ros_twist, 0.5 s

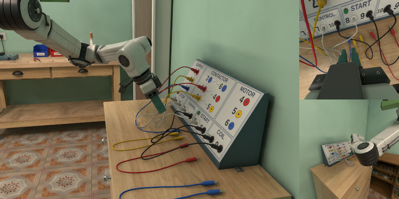R 771 -4 105, 49 -4 -87, -8 -100 0, 17. Base. Camera 544 -863 451, 20 92 -33, 98 -21 1

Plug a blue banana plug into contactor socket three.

twist: {linear: {x: 0.094, y: -0.006, z: -0.149}, angular: {x: 0.00, y: 0.00, z: 0.00}}
gripper: {position: 0.017}
cmd_vel: {linear: {x: 0.000, y: 0.000}, angular: {z: 0.000}}
